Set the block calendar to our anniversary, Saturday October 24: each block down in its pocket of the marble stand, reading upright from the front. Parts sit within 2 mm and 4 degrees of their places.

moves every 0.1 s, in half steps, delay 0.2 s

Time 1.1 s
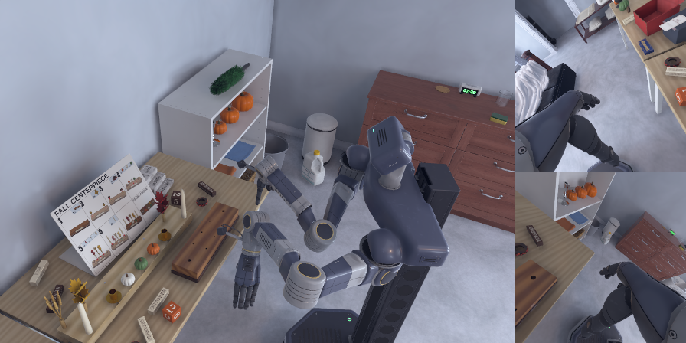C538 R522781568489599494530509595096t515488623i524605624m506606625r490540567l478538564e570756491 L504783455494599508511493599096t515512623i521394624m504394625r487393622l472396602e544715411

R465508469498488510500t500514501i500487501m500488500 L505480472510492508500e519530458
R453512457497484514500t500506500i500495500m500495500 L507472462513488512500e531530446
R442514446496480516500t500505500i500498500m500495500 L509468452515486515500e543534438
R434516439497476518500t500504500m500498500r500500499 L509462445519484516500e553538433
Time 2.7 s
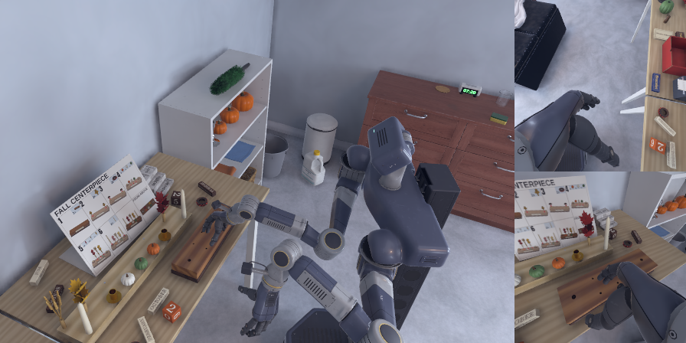C538 R471794517457583466464519591070t515505624i524589626m506589625r490540566l478539560e578764490 L506757418448578536486450586096t515512623i521394624m504394625r487393622l472396602e587725378

R441524422494476521500e483512515
R444524421494476521500e481510516
R448526421495474522500e476514521
R453530420495474522500e473516524
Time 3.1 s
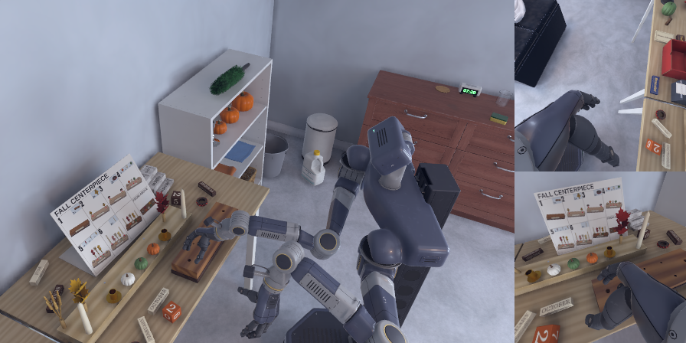C538 R457799499453575454445515582070t515505624i524589626m506589625r490540566l478539560e575768493 L506756416447576537485449585096t515512623i521394624m504394625r487393622l472396602e589725377

R460534419494476521500
R470538419494476521500
R487540430496478520500
R507540447496482516500
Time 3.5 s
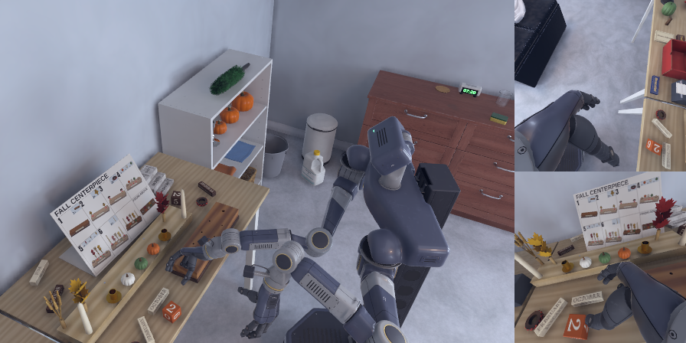C538 R447806480452566442428509569070t515505624i524589626m506589625r490540566l478539560e569771497 L506756417447576537485449585096t515512623i521394624m504394625r487393622l472396602e589725377

R520534467497486512500
R523524486498490510500
R519514495500494506500
hold
